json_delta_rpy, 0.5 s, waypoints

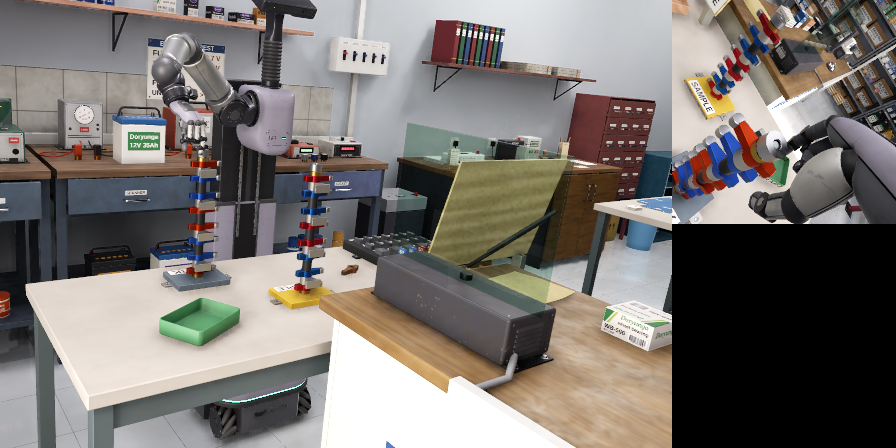R 513 -471 343, 0 0 -100, 97 25 0, 31, tips 13 11 104, 11 72 105, 5 37 62, -8 34 55. Base. Camera 1915 -1070 586, -77 58 -26, 58 81 10

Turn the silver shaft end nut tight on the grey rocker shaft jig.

{"arm": {"position": {"x": -17.7, "y": 2.8, "z": -0.1}, "rotation": {"roll": 0.0, "pitch": 0.2, "yaw": 0.2}, "grip": 0.30, "thumb": {"thumb_x": -0.1, "thumb_y": -0.5, "thumb_z": 0.0}, "index": {"index_x": 3.2, "index_y": -12.8, "index_z": -0.5}, "middle": {"middle_x": 0.0, "middle_y": -0.5, "middle_z": -0.5}, "ring": {"ring_x": 0.0, "ring_y": -0.2, "ring_z": 0.2}}}
